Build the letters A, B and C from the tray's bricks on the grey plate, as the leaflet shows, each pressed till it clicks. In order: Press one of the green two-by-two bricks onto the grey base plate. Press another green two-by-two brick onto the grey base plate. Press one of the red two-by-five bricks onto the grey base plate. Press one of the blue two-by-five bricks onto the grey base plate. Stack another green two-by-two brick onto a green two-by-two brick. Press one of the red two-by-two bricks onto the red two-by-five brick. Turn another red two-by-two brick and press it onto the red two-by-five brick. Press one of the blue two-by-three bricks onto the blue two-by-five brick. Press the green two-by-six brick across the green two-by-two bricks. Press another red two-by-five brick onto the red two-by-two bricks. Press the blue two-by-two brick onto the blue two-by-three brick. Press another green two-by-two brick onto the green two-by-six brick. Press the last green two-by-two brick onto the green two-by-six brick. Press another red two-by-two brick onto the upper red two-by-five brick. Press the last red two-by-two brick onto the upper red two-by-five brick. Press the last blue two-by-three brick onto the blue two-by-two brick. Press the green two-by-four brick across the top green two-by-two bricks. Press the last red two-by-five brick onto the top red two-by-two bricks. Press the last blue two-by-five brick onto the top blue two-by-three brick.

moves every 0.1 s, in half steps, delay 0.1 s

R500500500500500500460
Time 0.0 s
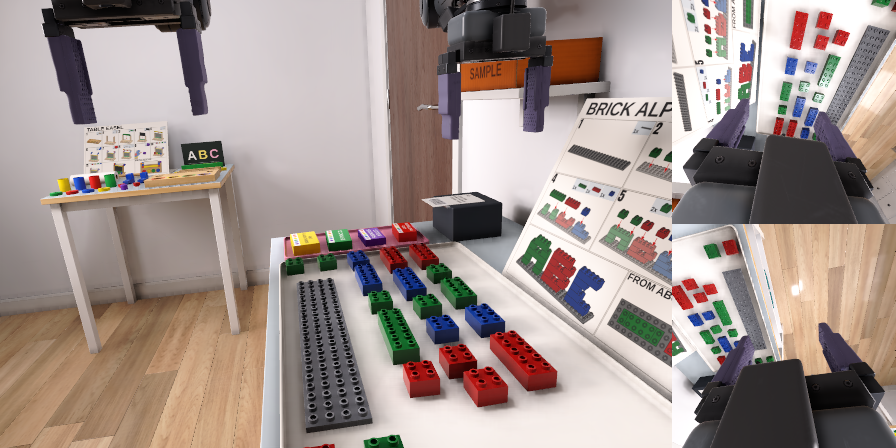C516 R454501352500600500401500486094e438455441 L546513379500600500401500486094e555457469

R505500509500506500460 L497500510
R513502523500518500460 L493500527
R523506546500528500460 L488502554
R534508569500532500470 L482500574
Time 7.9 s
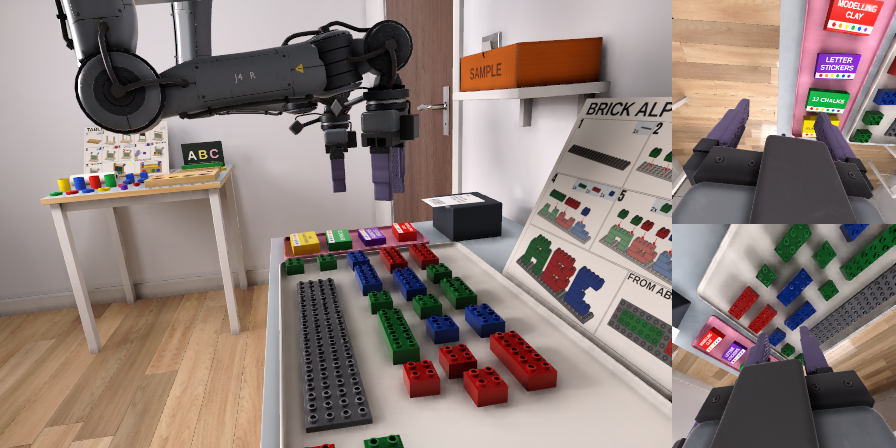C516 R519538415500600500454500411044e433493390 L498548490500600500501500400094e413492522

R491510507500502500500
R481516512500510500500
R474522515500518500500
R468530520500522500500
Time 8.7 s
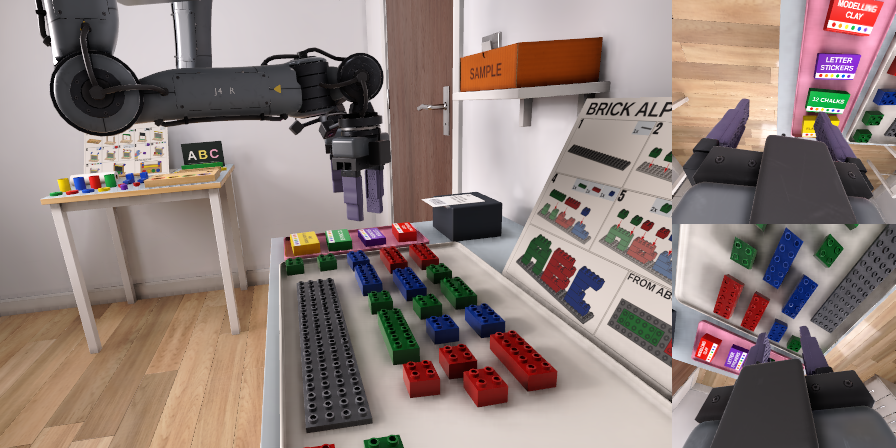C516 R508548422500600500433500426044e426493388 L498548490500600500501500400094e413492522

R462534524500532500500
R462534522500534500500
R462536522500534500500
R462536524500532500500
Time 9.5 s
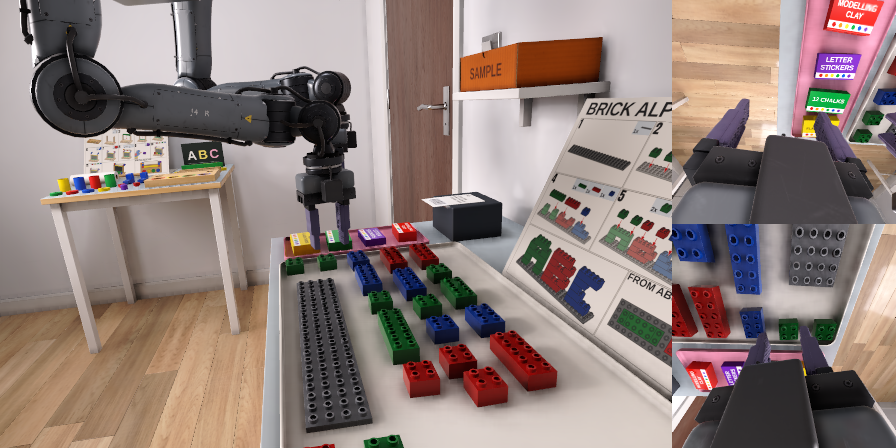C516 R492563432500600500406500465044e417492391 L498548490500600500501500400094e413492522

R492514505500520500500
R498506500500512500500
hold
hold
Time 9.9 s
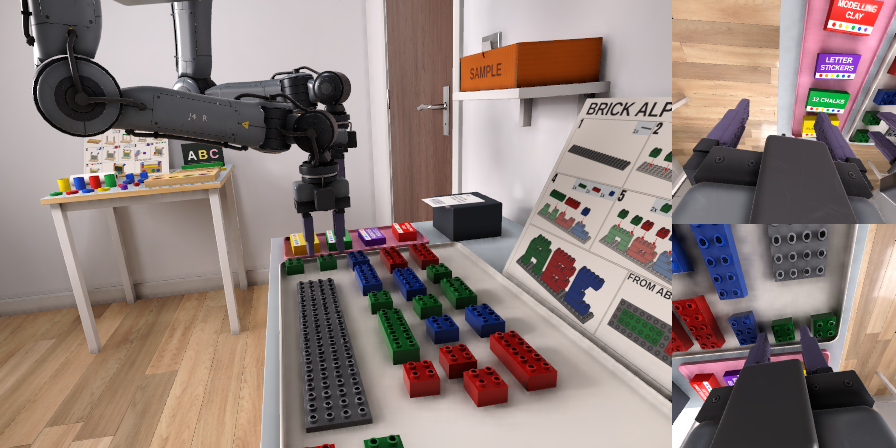C516 R490566433500600500402500480044e415492394 L498548490500600500501500400094e413492522

hold
R500518502
R500534502
R498530502
R498520500
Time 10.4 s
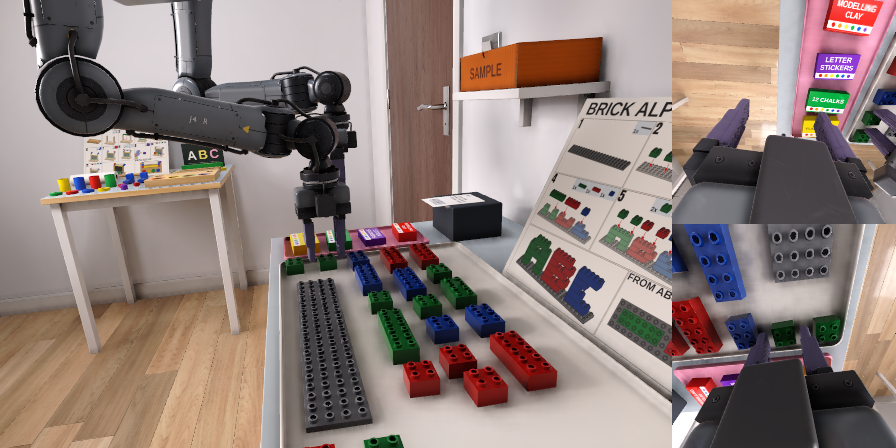C516 R490570433500600500402500480044e414492397 L498548490500600500501500400094e413492522

hold
hold
hold
R502500500500500500472
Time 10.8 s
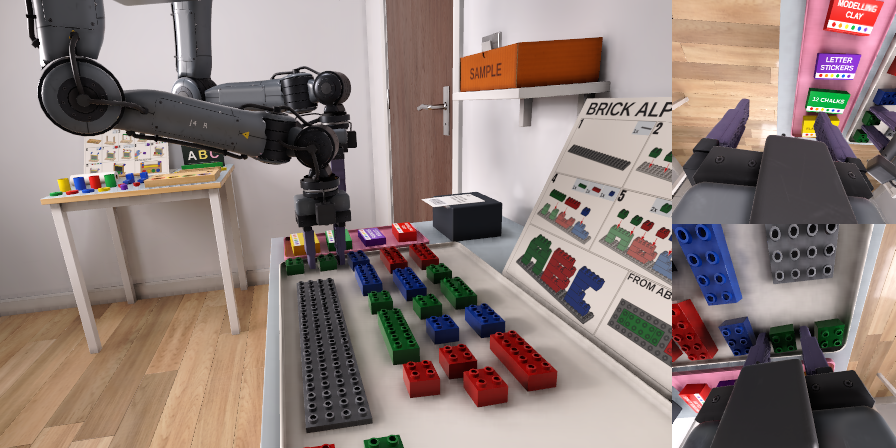C516 R490573433500600500402500480044e414492399 L498548490500600500501500400094e413492522

hold
R500500500
hold
hold
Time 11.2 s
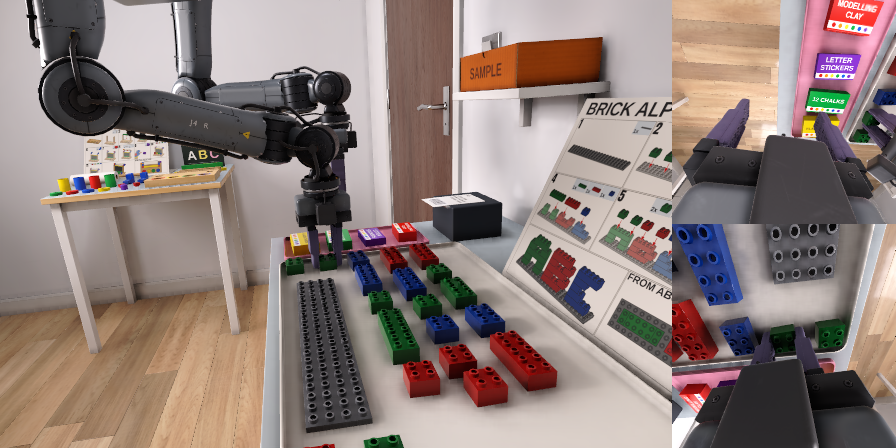C516 R490573433500600500402500479031e414492399 L498548490500600500501500400094e413492522

hold
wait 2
R499488490
R497478476500504500500
R492480447500506500500
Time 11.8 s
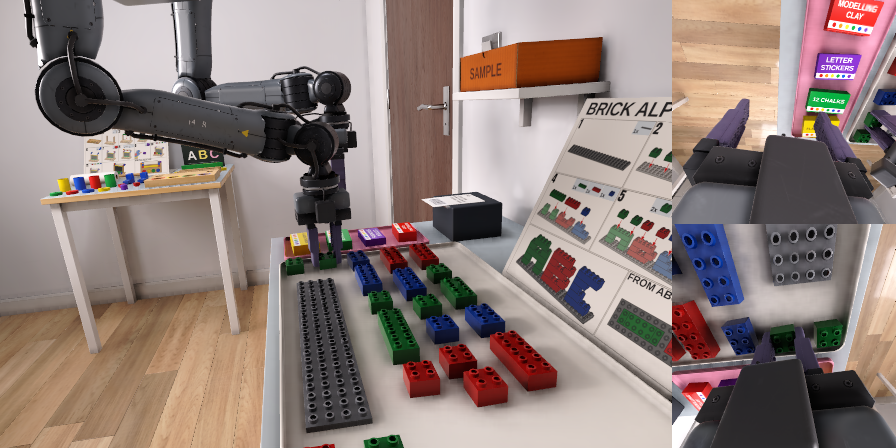C516 R490571432500600500402500480030e414492398 L498548490500600500501500400094e413492522

R487486423500506500500
R484492413500506500500
R486496415500506500500
R491504437500506500500
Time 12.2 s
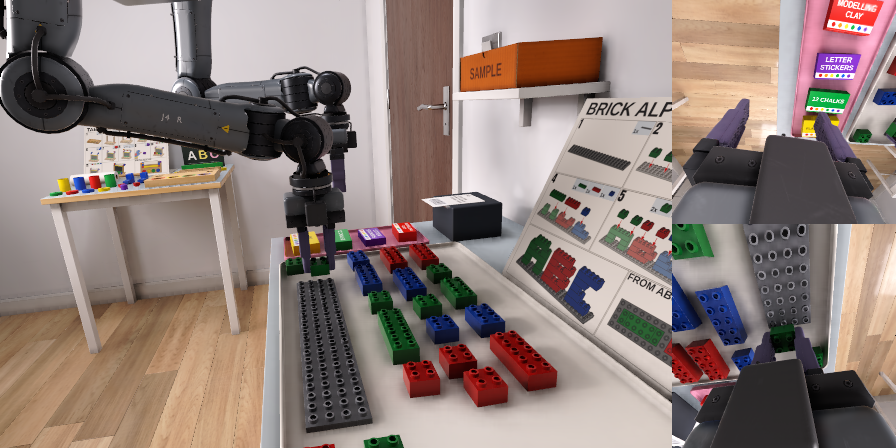C516 R487568417500600500401500484030e406490395 L498548490500600500501500400094e413492522

R494510460498506500500
R498508482
R499502494
hold
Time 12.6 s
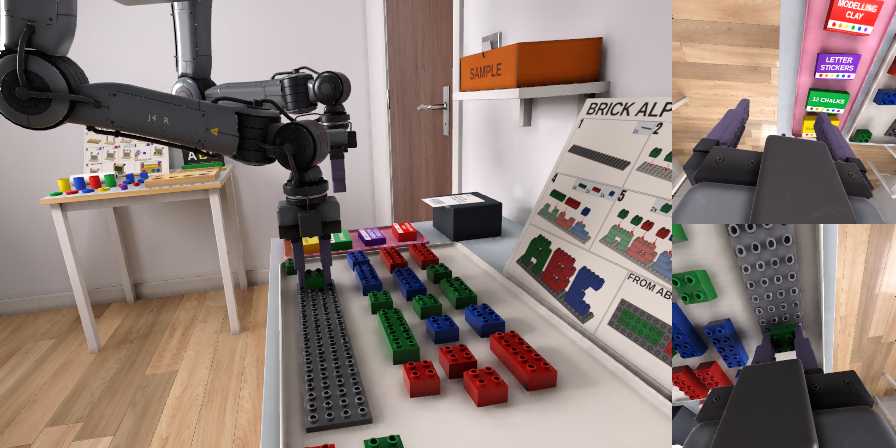C516 R486569407500600500401500488030e402489397 L498548490500600500501500400094e413492522

hold
R500506500
R500510500
R504506502
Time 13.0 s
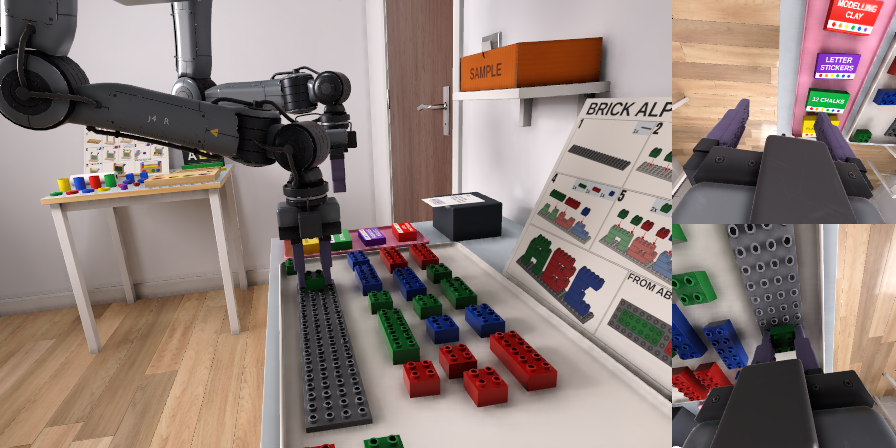C516 R486570407500600500401500488030e402489397 L498548490500600500501500400094e413492522

R506504503
R498504502
R490502501
R494504501
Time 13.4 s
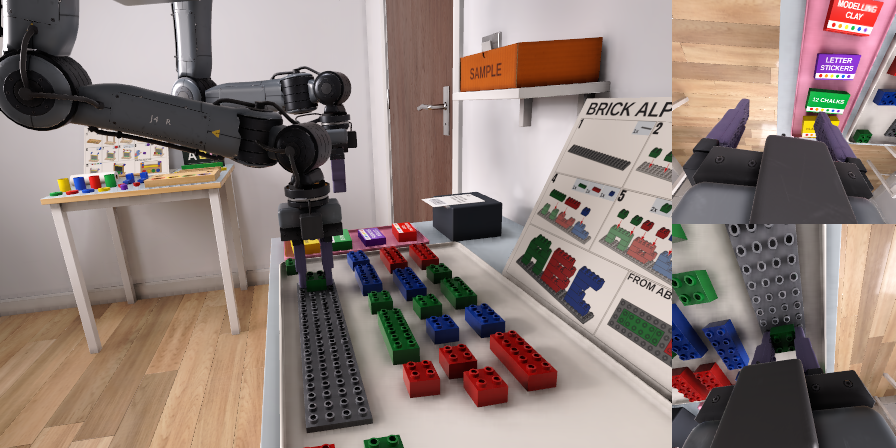C516 R486570407500600500401500488030e403489397 L498548490500600500501500400094e413492522

R500506500
R500514500
R498522500
R498518500
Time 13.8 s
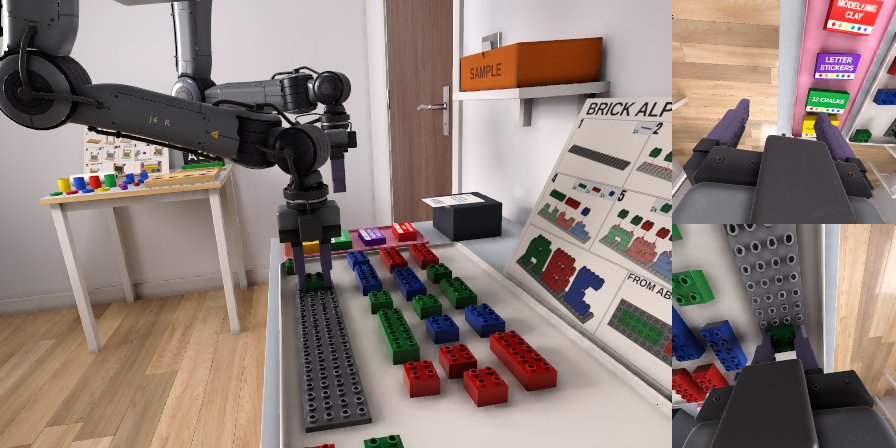C516 R486571407500600500401500488030e402489398 L498548490500600500501500400094e413492522

hold
hold
R498510500
R500502502500500500514
hold
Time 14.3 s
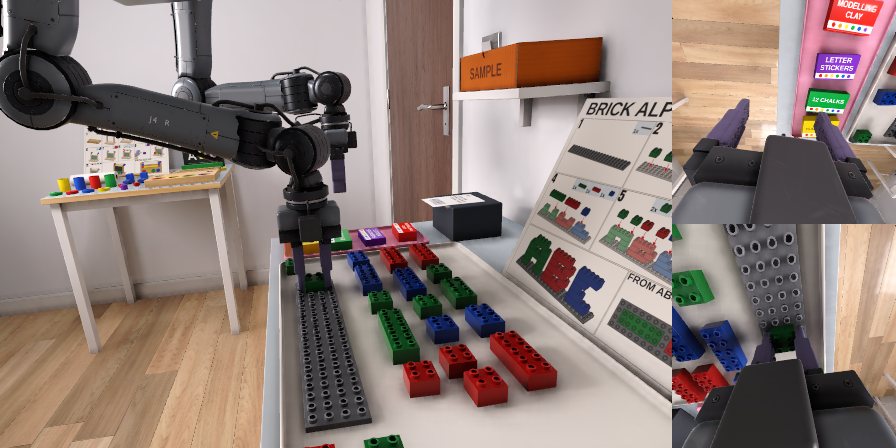C516 R486571407500600500401500488030e402489398 L498548490500600500501500400094e413492522

R500500502
hold
hold
R500500498
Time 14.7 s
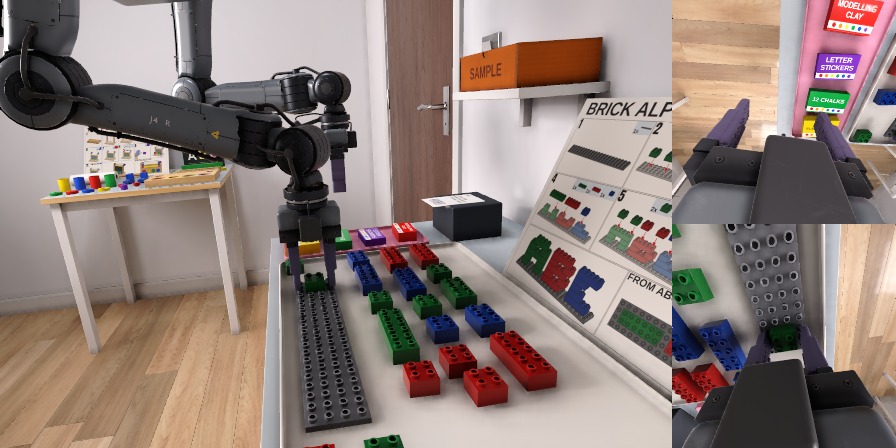C516 R486571408500600500401500488044e402489398 L498548490500600500501500400094e413492522

hold
hold
R500480500
R499462506500498500500
R486462534500496500500
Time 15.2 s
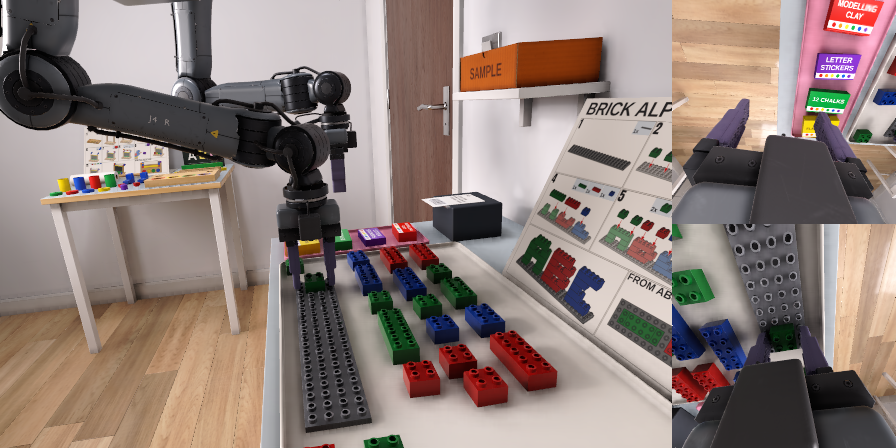C516 R486571408500600500401500488044e402489397 L498548490500600500501500400094e413492522

R469474568500496500500
R459490587500496500500
R459502587
R469512568500498500500e509504493
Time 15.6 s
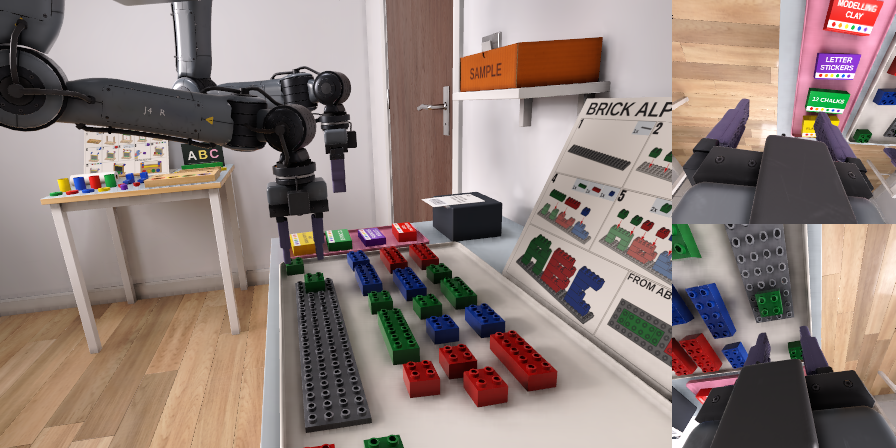C516 R480564420500600500401500485044e402489388 L498548490500600500501500400094e413492522

R483516544502496500500e503502506
R492512519e497500510
R497504506e497500508
Re498500504
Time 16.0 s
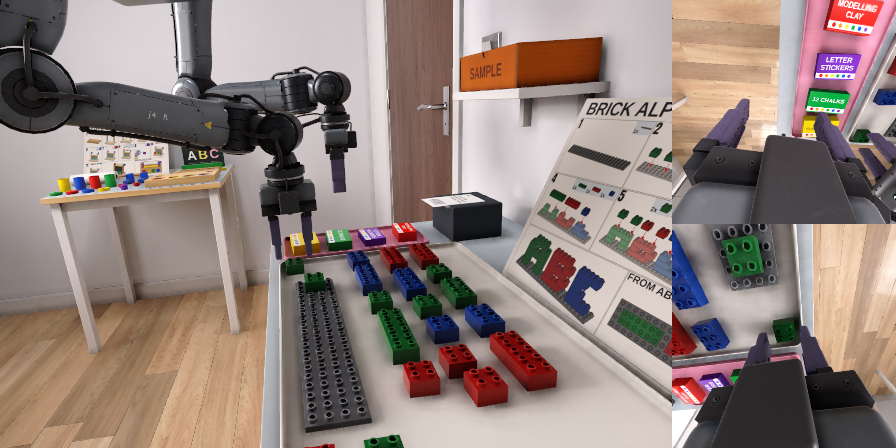C516 R475566431500600500401500483044e404489387 L498548490500600500501500400094e413492522

hold
hold
R500512498
R498524498
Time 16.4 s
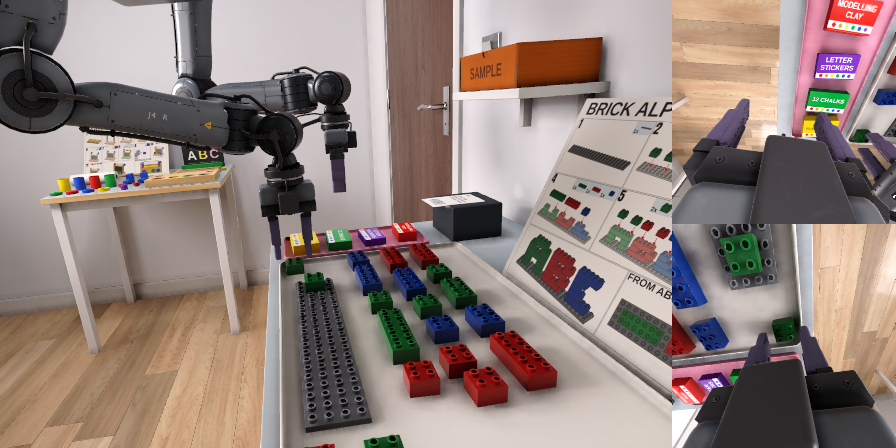C516 R475567431500600500401500483044e404489388 L498548490500600500501500400094e413492522

R498524500
R500518502
hold
R500502500
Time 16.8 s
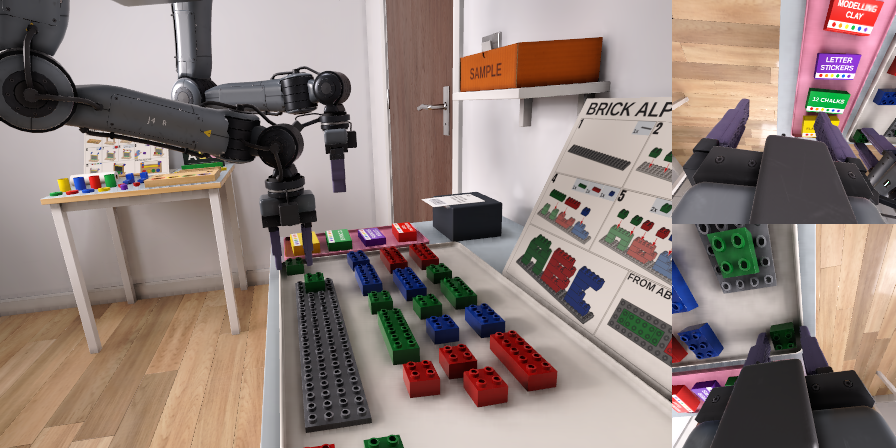C516 R475571431500600500401500483044e402489392 L498548490500600500501500400094e413492522

hold
R500500498500500500472
hold
R500500500
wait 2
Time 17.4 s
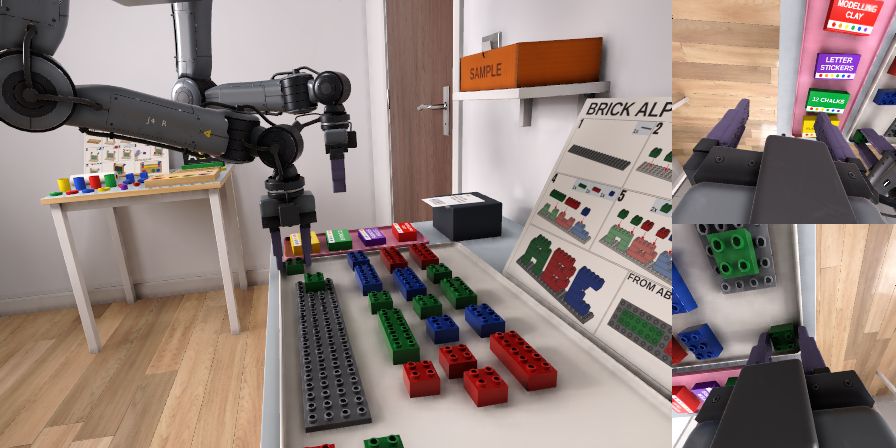C516 R475571431500600500401500483033e402489392 L498548490500600500501500400094e413492522

hold
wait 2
R502484498
R503466492500502500500
R512456466
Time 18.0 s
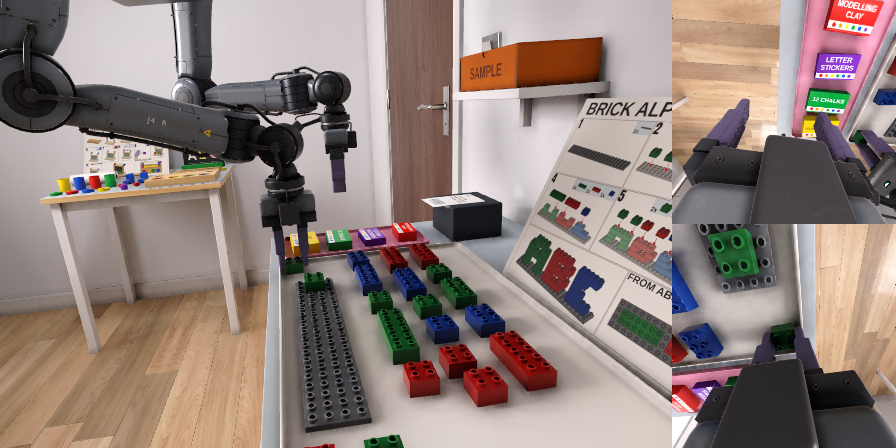C516 R475570431500600500401500483030e402489391 L498548490500600500501500400094e413492522

R521454439498502500500
R526470423500504502500
R528490412
R526502411500502500500
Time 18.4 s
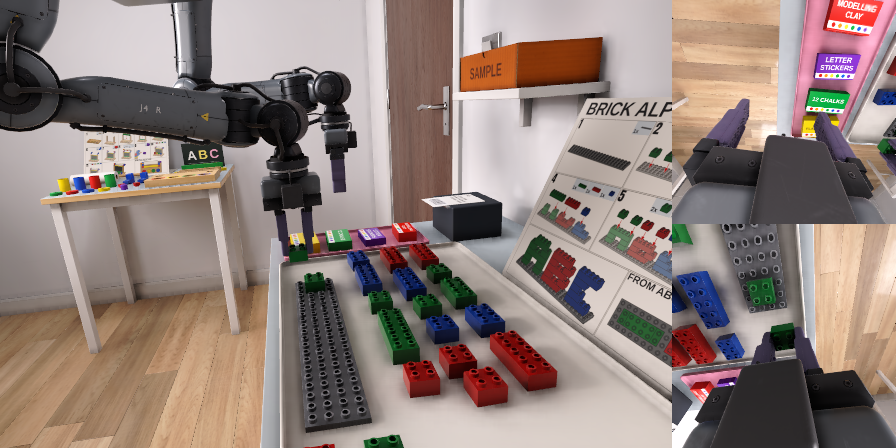C516 R479561419500600500401500485030e401488385 L498548490500600500501500400094e413492522

R530504410498502498500
R530510410
R527518418498502500500
R516528448
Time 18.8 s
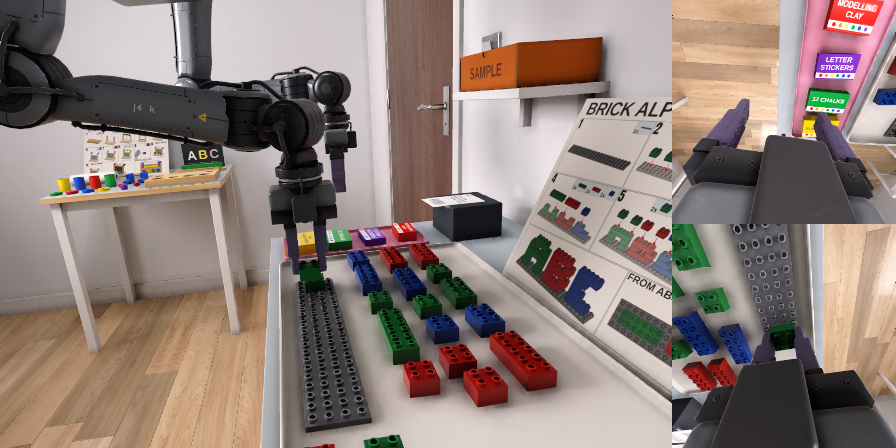C516 R486562399500600500401500486030e399488395 L498548490500600500501500400094e413492522

R507532475500502500500
R501520494
R500506500
hold
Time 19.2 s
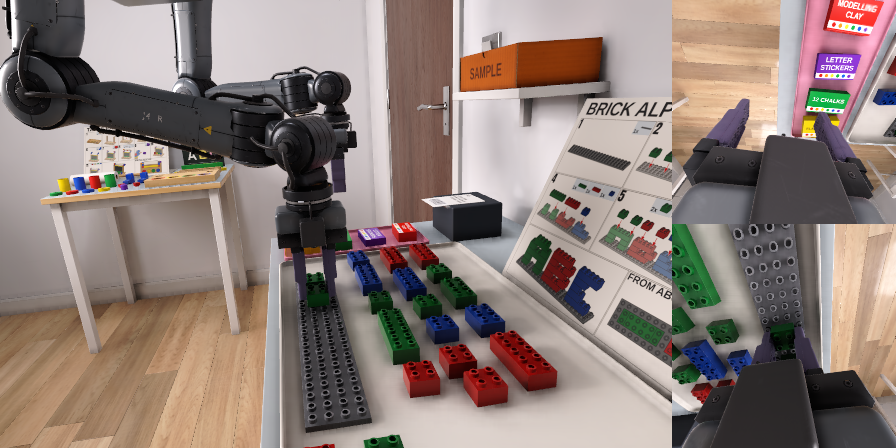C516 R488568391500600501401500488030e403489401 L498548490500600500501500400094e413492522

hold
R498506502
R496510504
R500506502
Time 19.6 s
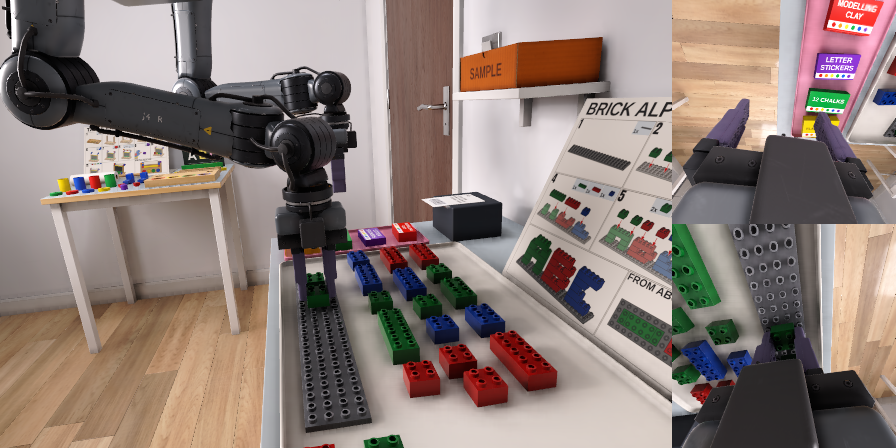C516 R488568391500600500401500488030e403489401 L498548490500600500501500400094e413492522

R504502500
R498502498
R494502497
R496504498498502500500
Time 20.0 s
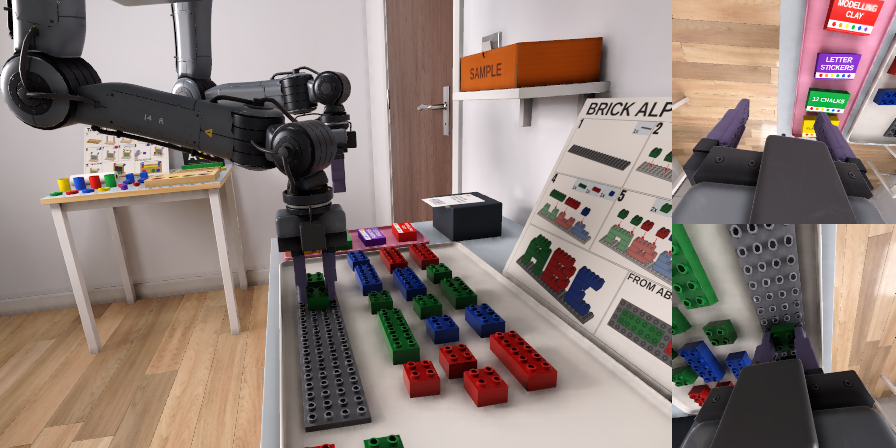C516 R488569392500600501401500488030e403489402 L498548490500600500501500400094e413492522

R500506500
R500512500500500500500
R498520500
hold
